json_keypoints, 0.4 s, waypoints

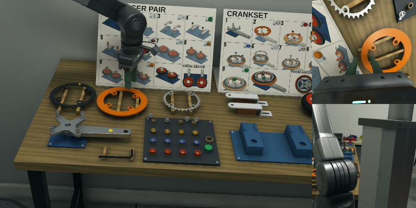R 623 -190 46, 0 0 -100, -85 -53 0, 40. Base. Camera -35 -1094 737, 54 62 -57, 78 -62 5
{"arm": {"points": [623.2, -190.0, 166.2, 648.4, -173.7, 46.3, 598.0, -205.5, 46.2]}, "base": [0.0, 0.0, 0.000]}

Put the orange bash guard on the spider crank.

{"arm": {"points": [623.0, -190.2, 161.4, 648.2, -173.8, 41.5, 597.8, -205.6, 41.4]}}
